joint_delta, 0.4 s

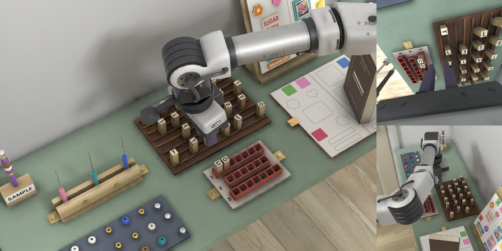R joints 33 106 -94 93 -79 95 -23, 758 90 832, -3 -19 -98, 99 -13 0, 19. Torso joints 498. Camera 247 573 1769, 46 -40 -79, -67 -74 -2

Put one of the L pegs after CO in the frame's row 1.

R323476430193442542311500
